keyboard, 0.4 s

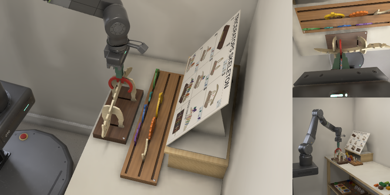R -91 878 858, -1 100 0, -25 0 -97, 5. Camera 1072, 0 76 65, 100 0 0

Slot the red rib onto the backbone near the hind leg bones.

> f13 x5
